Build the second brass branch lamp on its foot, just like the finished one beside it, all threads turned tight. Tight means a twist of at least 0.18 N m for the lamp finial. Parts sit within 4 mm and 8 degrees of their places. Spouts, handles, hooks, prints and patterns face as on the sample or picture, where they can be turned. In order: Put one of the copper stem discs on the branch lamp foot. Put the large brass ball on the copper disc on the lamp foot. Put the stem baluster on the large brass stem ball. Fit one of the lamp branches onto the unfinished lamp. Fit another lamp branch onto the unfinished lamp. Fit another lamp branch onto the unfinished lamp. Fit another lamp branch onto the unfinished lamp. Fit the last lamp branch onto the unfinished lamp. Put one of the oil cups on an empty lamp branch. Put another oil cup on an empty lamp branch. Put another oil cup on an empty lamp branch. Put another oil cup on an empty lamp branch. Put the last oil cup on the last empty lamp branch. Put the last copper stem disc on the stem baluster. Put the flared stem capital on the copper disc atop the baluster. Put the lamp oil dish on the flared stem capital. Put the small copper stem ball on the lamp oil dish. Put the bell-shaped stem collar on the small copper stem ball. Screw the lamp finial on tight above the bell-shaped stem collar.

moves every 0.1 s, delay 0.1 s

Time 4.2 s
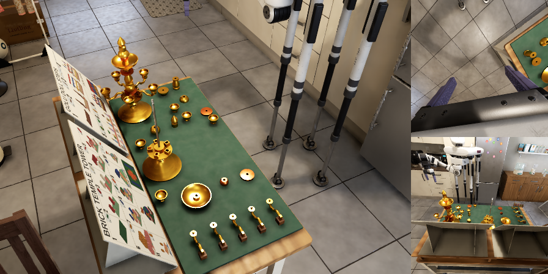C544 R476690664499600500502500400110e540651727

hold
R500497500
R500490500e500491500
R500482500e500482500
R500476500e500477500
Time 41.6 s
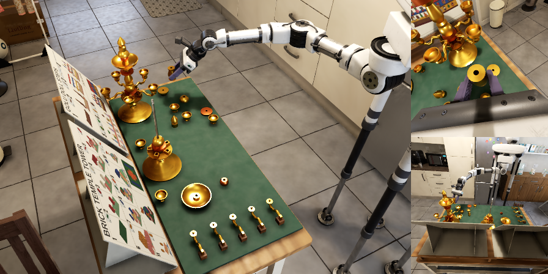C544 R459719573429570495493500600034e591671577

R497469453500496500500
R497468454500496500500
R498468455500497500500
R498468455500497500500
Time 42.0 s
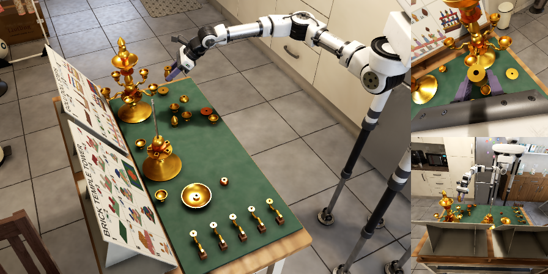C544 R458706553429570492488499599034e588662574

R497468454500497500500
R497469454500497500500
R497468454500497500500
R498468454499497501500
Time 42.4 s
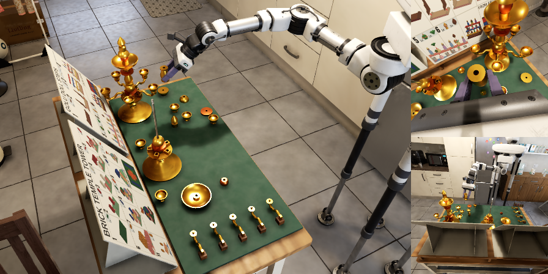C544 R457694536430570490484499599034e585655570

R498468454499497501500
R497469455500497500500
R497469454500497500500
R497471453500497500500
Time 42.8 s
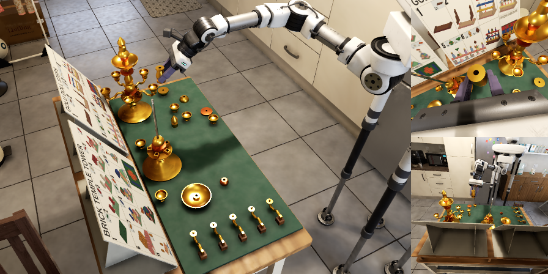C544 R456679514430570486480499598034e578646560

R498473451500497500500
R497476450500497501500
R497481449500497501500
R497485453500497500500
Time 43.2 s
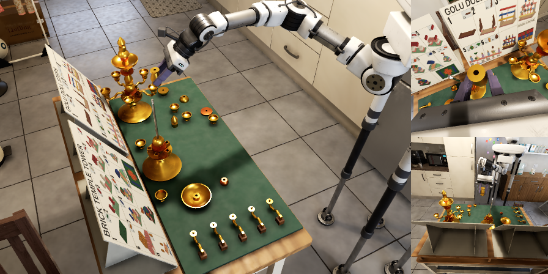C544 R455670495431570483476500597034e573642551

R498491459500498500500
R498501473
R499509486
R500509496
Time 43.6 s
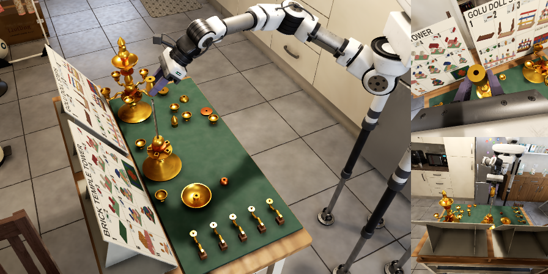C544 R454667477431570481473499596034e568640541

R501503499500499500500
hold
hold
R499504500
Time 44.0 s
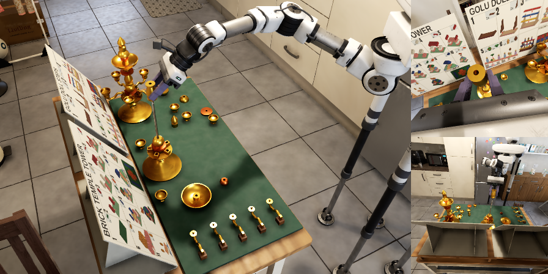C544 R454668477431570481472499596034e567640541

R499509500
R500513500
R500516501
R500526500
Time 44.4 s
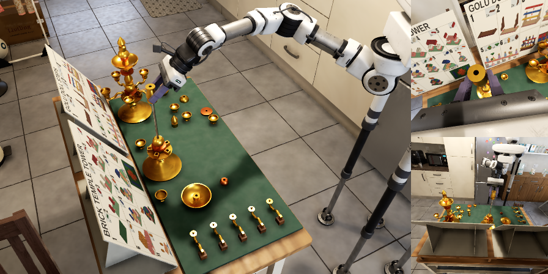C544 R454673477431570481472499596034e567643542

R500535500
R500543500
R500546500
R500548500e498516504
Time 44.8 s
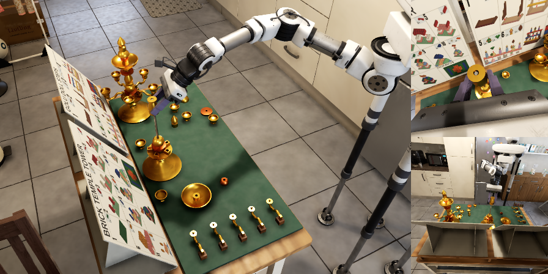C544 R454686477431570481472499596034e566648544

R501546500e497518503
R501541500e497518502
R500534500
R500522500
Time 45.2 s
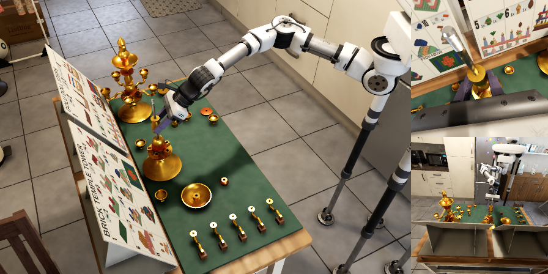C544 R454706477431570481472499596034e565656545

R501513500
R501506500
R500502500500500500515
hold
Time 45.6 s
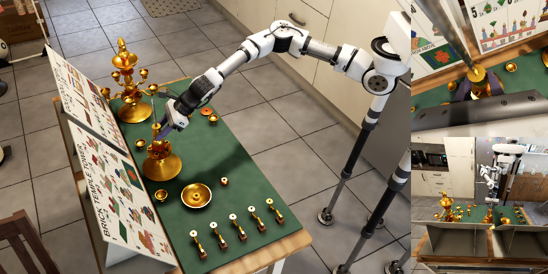C544 R454713477431570480472499596034e564659545

hold
hold
hold
hold
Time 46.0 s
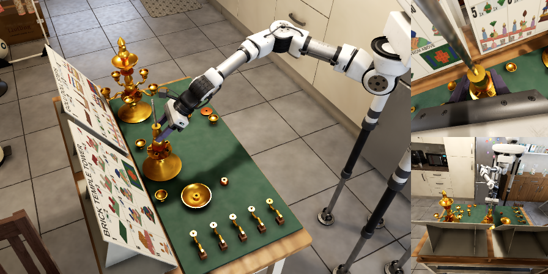C544 R454713477431570481472499596049e564659545

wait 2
R506493502
R515487504500501499478
R526483504501503498500
R535486501501506496500
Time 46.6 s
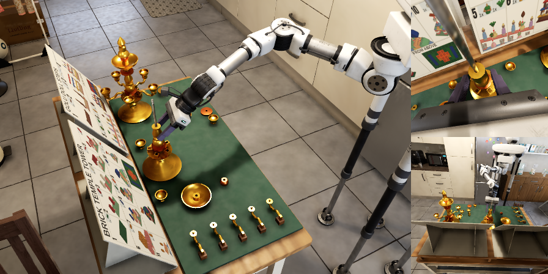C544 R457710478431570481473500596049e566657547

R539496496501510492500
R540507491501513489500
R539514489502514488500
R539515489501515488500e496489488
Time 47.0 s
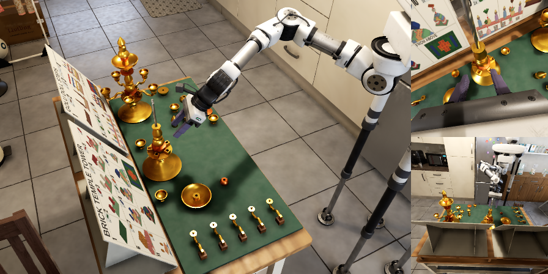C544 R475709476438578492488500599041e569648548

R539515488500515488500e495491487
R539514488500515488500
R539514488499515488500
R539514487498515488500
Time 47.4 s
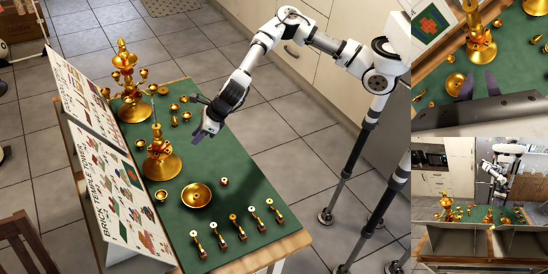C544 R489714472450587503507500600027e567646544

R539514485498514488500
R538514484497514488500
R536513483496514488500
R536513481496514489500
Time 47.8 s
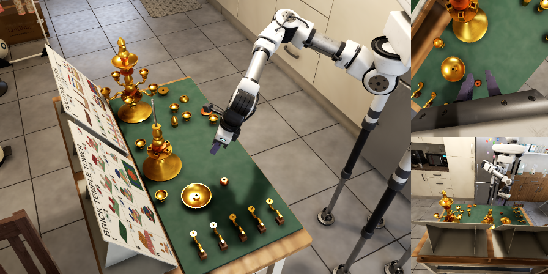C544 R506720466467594509529501596027e565647540

R535513479496515489500
R533513476495515489500
R532513475494514490500
R532514474493514490500
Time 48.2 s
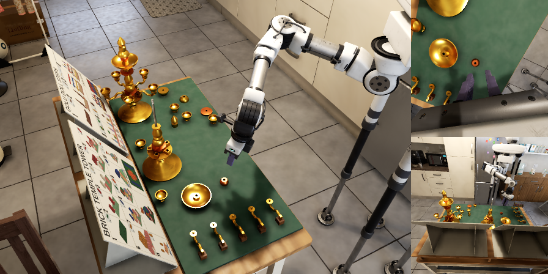C544 R522727455487599507551501586027e561652534

R530513472493515490500
R529512470492514491500
R528512470492514492500
R529512470492514492500
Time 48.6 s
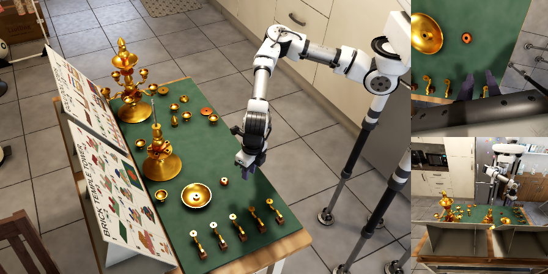C544 R535732444501600498568501573027e558659531

R528512469491514492500
R528512469490515493500
R527512469490515493500
R526511470491513494500
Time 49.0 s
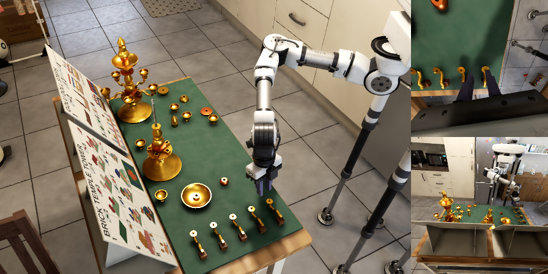C544 R546737432509599486581501559027e557664529

R520508476492510496500
R514506483494508497500
R507503492
R503501497
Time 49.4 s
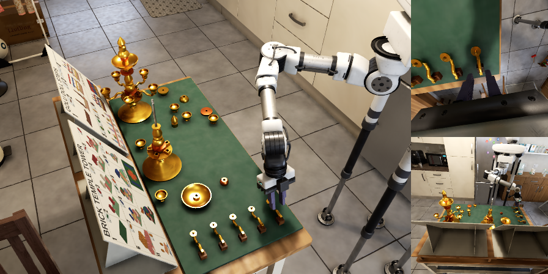C544 R555740422512595473589501545027e556670527

R500500500
hold
hold
hold
Re500491500
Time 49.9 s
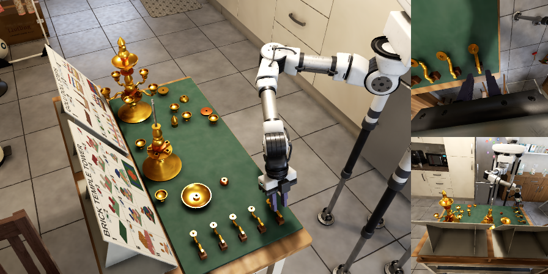C544 R556741421513595472590501544027e556670527

Re500473496
Re501458491
R500500500e503453487
Re504458485
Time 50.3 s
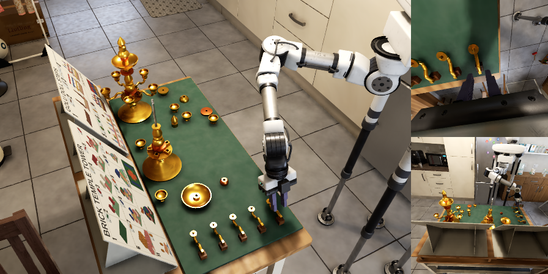C544 R556741421513595472590501544027e556660525

Re506460483
Re508460481
Re509464480
Re509468480
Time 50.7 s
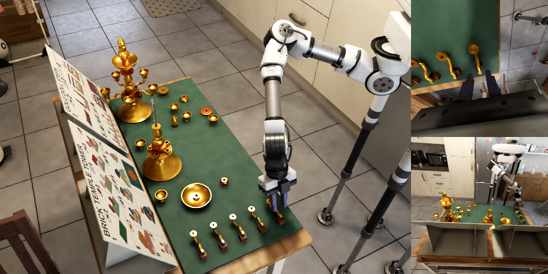C544 R556741421513595472590501544027e559643517

Re510471480
Re508478483
R500500500500501500500
hold
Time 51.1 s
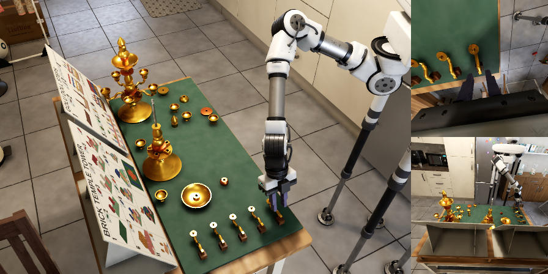C544 R556741421513595472590501544027e563630508

hold
hold
R500506500
R500512500e495512501
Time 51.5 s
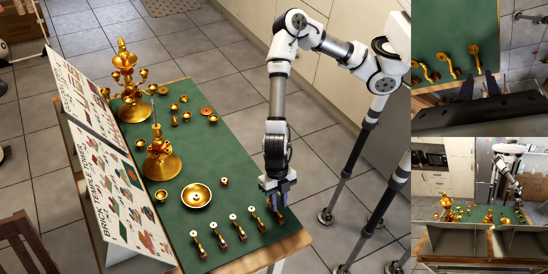C544 R556742421512595472590501543027e563631508

R500517499e492519503
R500518499e491522504
R500515499e492519503
R500511500500500500473e495513503
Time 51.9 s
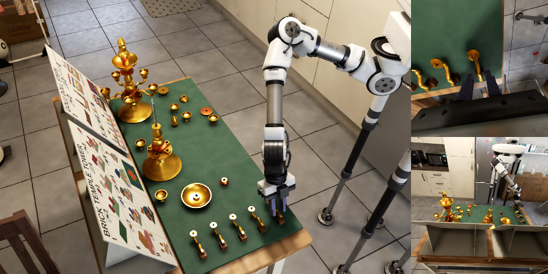C544 R556749421513595472590501543027e559639510

R500507500e497509503
Re498507504
hold
hold
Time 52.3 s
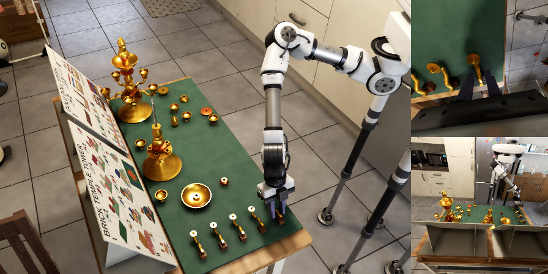C544 R556750421513595472590501543013e558642511

hold
hold
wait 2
R501491500e500502508
R500481500e501502514
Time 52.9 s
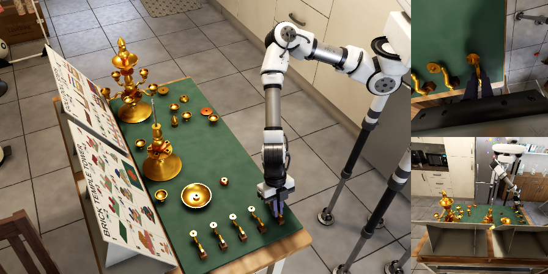C544 R556750421513595472590501543009e558642511

R498473501499498500500
R496471502500494499500
R492478505500488499500
R488488508500484500500
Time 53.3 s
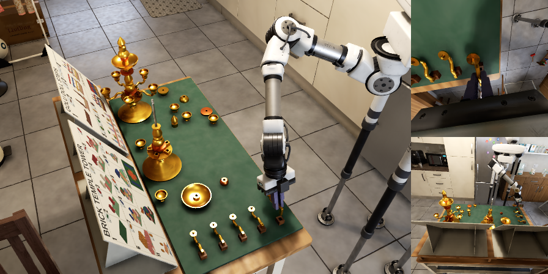C544 R554739421515595473587501549009e559641516

R487495509500482500500
R486496509500481500500
R486496509500481500500
R486496509501481501500
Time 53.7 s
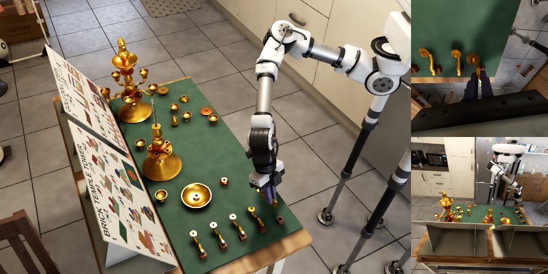C544 R549736425521595477571501570009e558646520

R487496509501480501500
R487496509500480501500
R486496510500481500500
R485496510500481500500
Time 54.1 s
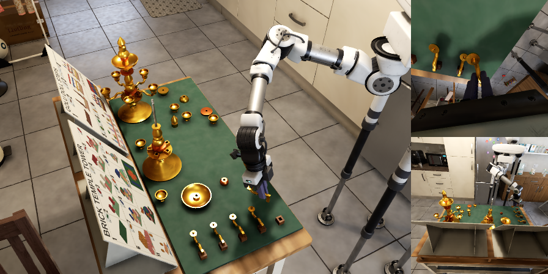C544 R543735429526595485548501588009e557650519

R485496509500481500500
R486496509500481501500
R486496510500481501500
R486495510501481501500
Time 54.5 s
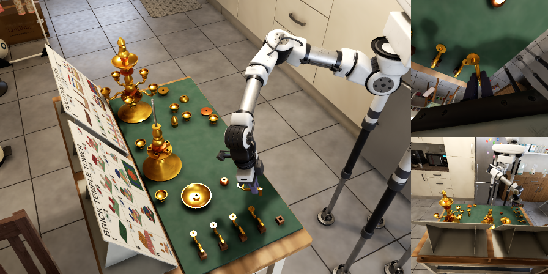C544 R536733434529596494518501598009e556653517

R485495509501481500500
R485496509500481500500
R485497509500481501500
R485496510500481501500
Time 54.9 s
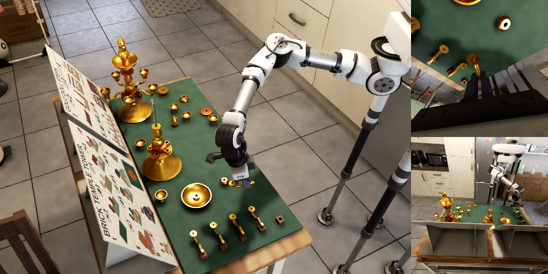C544 R529731438529596503490500599009e555655514

R485495510500481501500
R485496510500481500500
R485496509500480500500
R485496509500480501500e500496493
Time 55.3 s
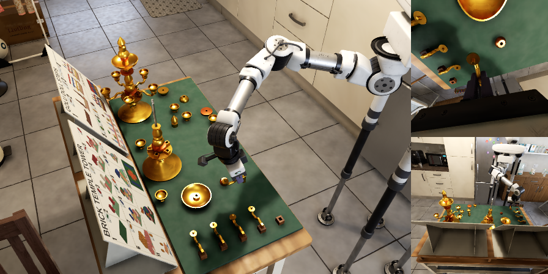C544 R523729442527596511462500592009e555655511

R485496509500481501500e500494492
R484496510500481501500
R484496509500481500500
R484495509500481500500
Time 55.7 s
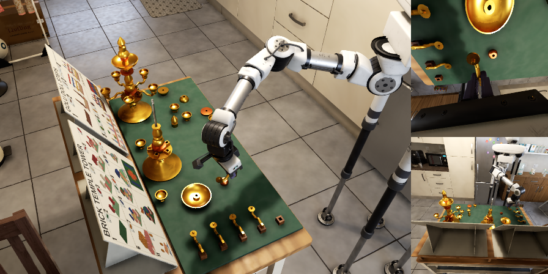C544 R516727446522596518437500578009e555654509

R485496509500481501500
R485496509500481501500
R484495509500481500500
R483495509500481500500
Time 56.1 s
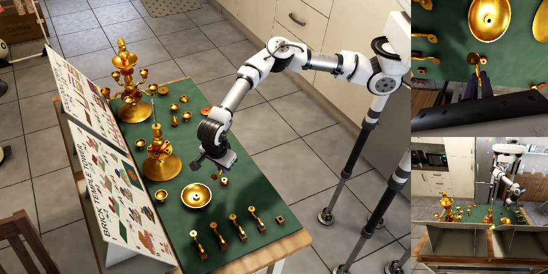C544 R510726449516596523420499560009e555654508

R484496509500481500500
R484496509500481501500
R484496508500480501500
R484496508500480500500
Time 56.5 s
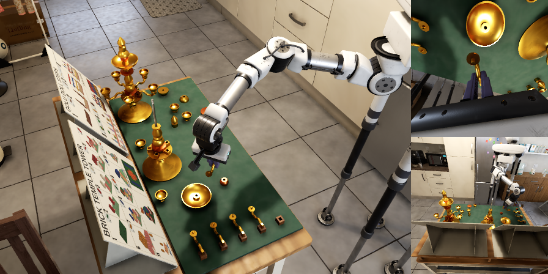C544 R503724453508596527405499531009e555653507

R484496508500481500500
R484495508499481500500
R484495509499481500500
R484495509500481500500
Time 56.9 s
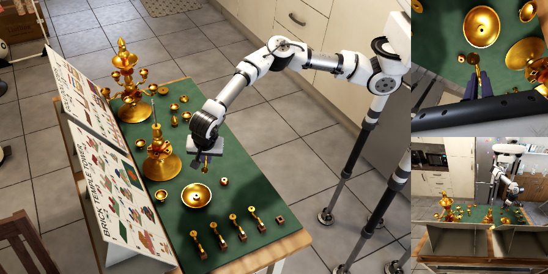C544 R496722457500596527400499503009e555653508

R484496508500481500500
R484496507500481500500
R484496508500481500500
R484495508499481500500
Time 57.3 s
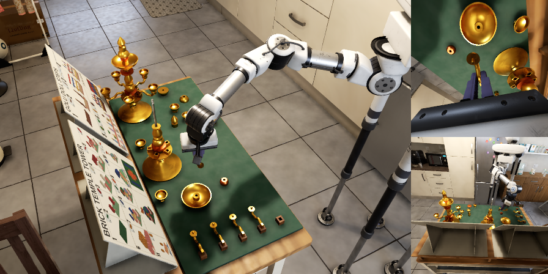C544 R490721460494596527402500478009e555652510

R484495507499481500500
R484496507500481500500
R484496507500481500500
R485496508500481500500
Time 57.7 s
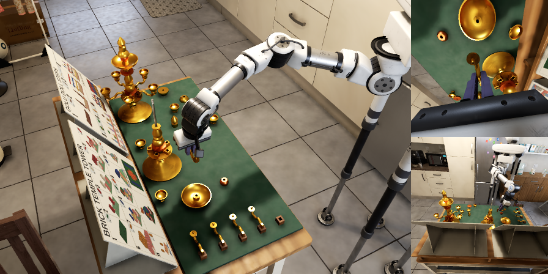C544 R482718463486596523414500449009e555652512

R485496508499481500500
R484496507500481500500
R484496507500481500500
R484497507500481500500
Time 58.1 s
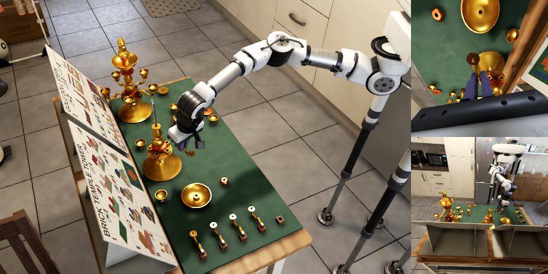C544 R475717466480596518432500427009e556653515

R483501509500482500500
R482506509500483500500
R485511507499488500500
R489512505
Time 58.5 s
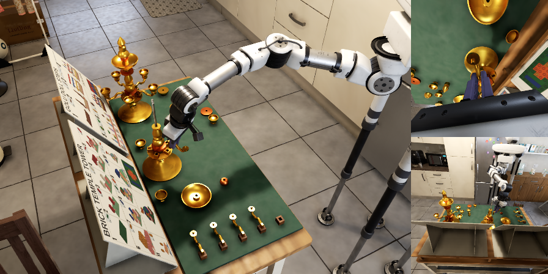C544 R469718470477596513450500414009e555655515

R494508503500498500500
R498503501
hold
hold
R501504501
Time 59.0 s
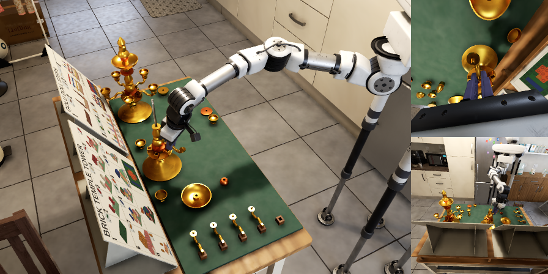C544 R466721471477597512452500412009e555658515

R501509501500501501500
R500513501
R500512500
R501508500
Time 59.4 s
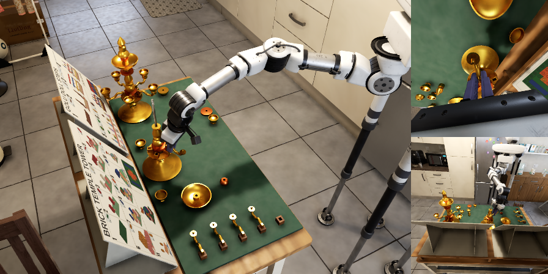C544 R466725471476596512452499412009e555659516

hold
R500500500
hold
R500500499500500499514
hold
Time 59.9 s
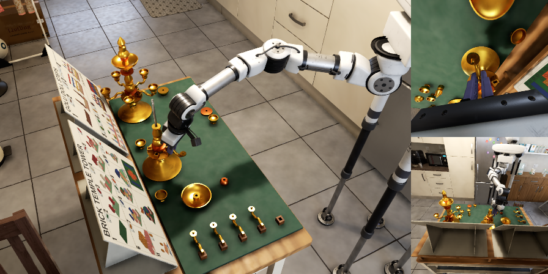C544 R467726471476596512452499412009e554660515

hold
R500499500
hold
hold
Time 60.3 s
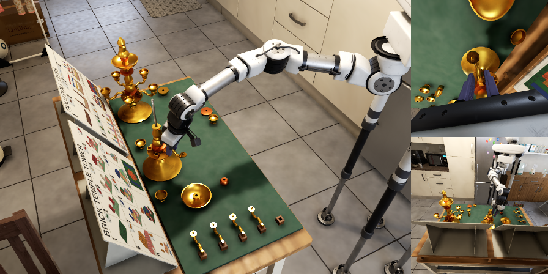C544 R467726471477596512452500412023e554660515

hold
R504492498
R508483496500501500504
R512478493500507501500
